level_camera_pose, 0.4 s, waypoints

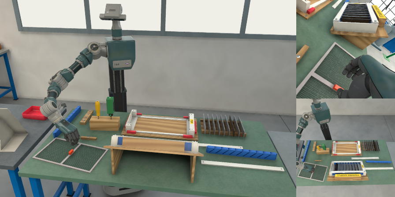R -430 845 1202, 0 100 0, 95 0 -32, 34, tips 15 22 125, 21 71 125, 4 72 125, -12 72 122, -28 74 109. Base. Camera 926, 0 43 90, 100 0 0
R393711550500600500595500468034t500500500i500500500m500500500r500500500l500500500 B500500500

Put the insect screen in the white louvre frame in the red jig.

R391724546500600500595500468035t500499500i500501500r500499500l500499500
